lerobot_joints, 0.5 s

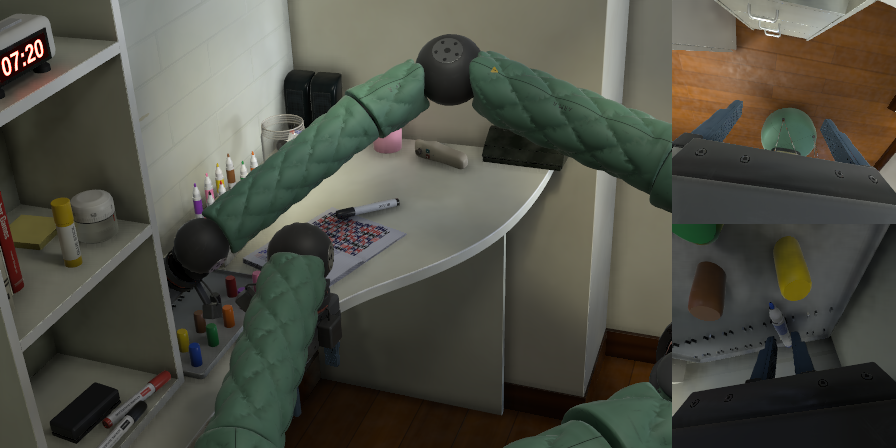R joints 107 12 -124 78 71 -47 -103, 1016 50 792, 64 4 -77, -7 100 0, 21. L joints 88 52 -80 126 94 -98 74, 613 188 865, 0 0 -100, 0 -100 0, 110. Torso joints 462. Base. Camera 9 1191 1768, 42 -77 -49, -89 -45 -7
{"right_j1.pos": 107.3, "right_j2.pos": 12.1, "right_j3.pos": -123.6, "right_j4.pos": 78.4, "right_j5.pos": 71.0, "right_j6.pos": -47.4, "right_j7.pos": -102.7, "right_grip.pos": 19, "left_j1.pos": 88.5, "left_j2.pos": 52.4, "left_j3.pos": -79.7, "left_j4.pos": 125.9, "left_j5.pos": 94.1, "left_j6.pos": -98.0, "left_j7.pos": 73.7, "left_grip.pos": 100, "t1.pos": 461.8, "forward.pos": 0.0, "left.pos": 0.0, "turn_left.pos": 0.0}

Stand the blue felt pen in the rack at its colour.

{"right_j1.pos": 104.6, "right_j2.pos": 11.4, "right_j3.pos": -122.8, "right_j4.pos": 75.2, "right_j5.pos": 69.5, "right_j6.pos": -46.9, "right_j7.pos": -103.8, "right_grip.pos": 19, "left_j1.pos": 88.4, "left_j2.pos": 52.5, "left_j3.pos": -79.7, "left_j4.pos": 126.0, "left_j5.pos": 94.1, "left_j6.pos": -97.9, "left_j7.pos": 73.7, "left_grip.pos": 100, "t1.pos": 462.6, "forward.pos": 0.0, "left.pos": 0.0, "turn_left.pos": 0.0}
